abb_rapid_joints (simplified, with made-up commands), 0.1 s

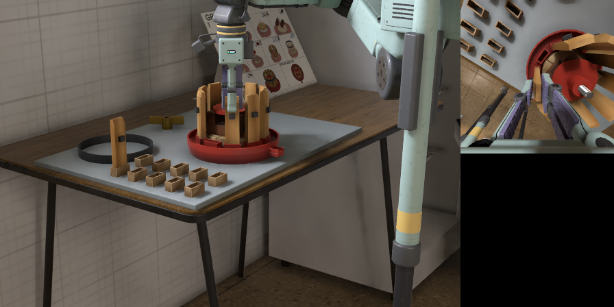R joints 37 107 -74 123 -67 94 41, 559 179 148, 0 0 -100, 74 -67 0, 16. Torso joints 571. Camera -679 1269 554, 72 -63 -30, -66 -75 -1
MoveAbsJ [37.1,107.2,-73.7,122.5,-66.7,93.8,41.2], v10, fine, tool0;
g_MoveTo 16.1;
Set_torso [571.4];

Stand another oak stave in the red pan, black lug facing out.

g_MoveTo 24.0;
